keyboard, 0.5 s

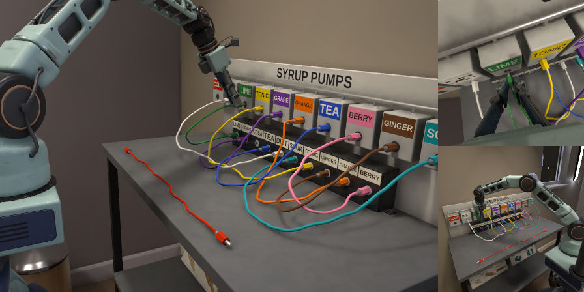R 55 185 1236, 45 87 22, 43 0 -90, 15. Base. Camera 1221, 1 27 96, 100 -2 0

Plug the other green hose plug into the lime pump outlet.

> d16 r1 w8 x15
